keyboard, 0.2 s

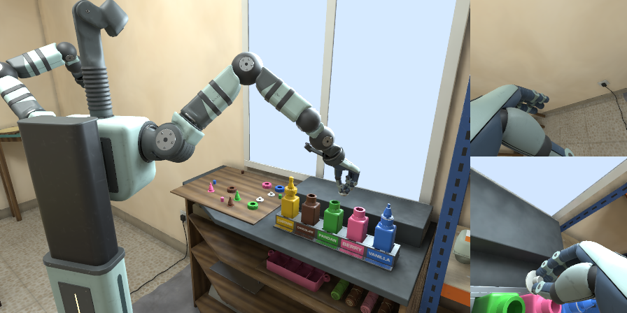R 333 411 879, 0 100 0, 97 0 23, 4, tips 12 30 105, 20 49 106, 5 46 106, -9 35 51. L -606 199 1344, 0 100 0, -10 0 -99, 81, tips 13 10 103, 18 -89 104, 3 -89 105, -11 -90 102. Base. Camera 593, -1 32 95, 100 2 0

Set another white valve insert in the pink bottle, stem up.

R> d18 f2 s35 x4
